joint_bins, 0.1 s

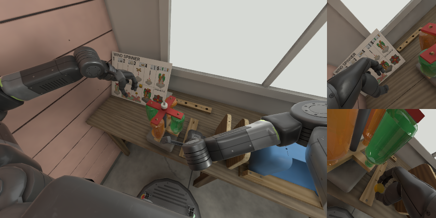R joints 86 17 -115 129 -145 95 -54, 330 -28 825, 1 1 -100, 100 -9 1, 23, tips 15 27 124, 24 65 125, 6 64 125, -10 40 62, -21 39 56. L joints 84 75 -77 120 71 -63 33, 454 299 981, 0 0 -100, -97 26 0, 36, tips 15 -21 124, 24 -73 126, 6 -72 125, -10 -40 66, -21 -39 60. Torso joints 281. Base. Head 16 48. Camera 91 23 1366, 60 18 -78, 27 -96 -1

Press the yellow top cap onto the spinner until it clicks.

138 132 137 132 140 126 119 22 128 128 128 128 128 128 128 128 128 128 128 127 127 128 127 128 128 128 128 128 128 128 97 128 128 128 128 128 128 128 128 128 128 128 128 128 128 128 128 128 128 128 128 128
